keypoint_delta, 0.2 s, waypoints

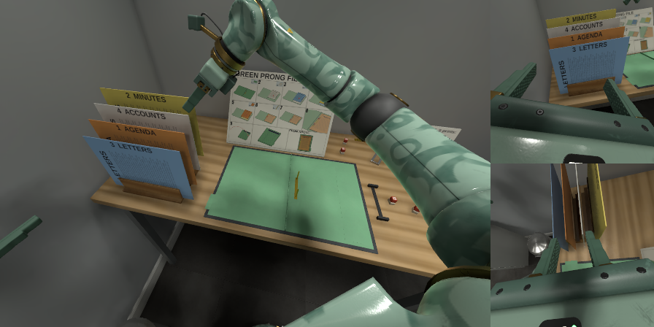R -127 225 429, -68 73 6, 13 4 99, 43. L -453 314 189, 33 7 94, 88 35 -33, 110. Base. Head -22 46. Camera 547, 0 72 70, 100 0 0

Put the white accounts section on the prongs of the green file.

R447482518523521508527521493 L500500500500500499500500500 B500500500
